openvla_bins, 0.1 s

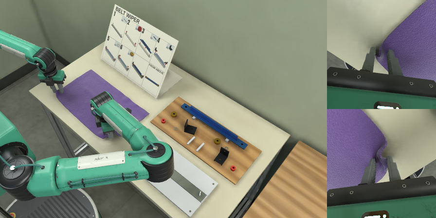R -231 104 1338, 1 61 79, 24 77 -59, 24. L -514 -91 1499, 2 62 79, 99 9 -9, 25. Base. Camera 1131, -1 -62 -79

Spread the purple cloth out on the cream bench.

128 130 125 128 128 128 110 125 127 128 127 128 128 110 128 128 128
